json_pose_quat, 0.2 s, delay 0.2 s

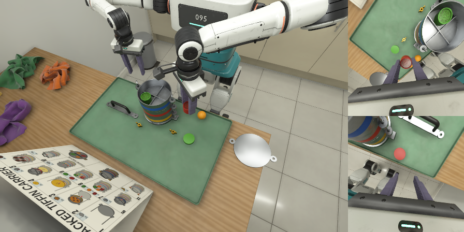R 339 -247 82, 0 0 -100, 26 -97 0, 55. L 463 98 159, 0 0 -100, -59 -81 0, 40. Base. Camera 782 253 679, -42 -30 -85, -47 88 -7
{"right": {"position": [0.339, -0.247, 0.082], "rotation": [0.002, -0.991, -0.130, 0.001], "gripper": 0.055}, "left": {"position": [0.463, 0.098, 0.159], "rotation": [0.000, 0.951, -0.310, 0.000], "gripper": 0.040}, "base": [0.000, 0.000, 0.000]}

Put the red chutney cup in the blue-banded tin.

{"right": {"position": [0.339, -0.246, 0.082]}, "left": {"position": [0.441, 0.019, 0.226], "rotation": [-0.002, 0.933, -0.359, -0.002], "gripper": 0.037}}
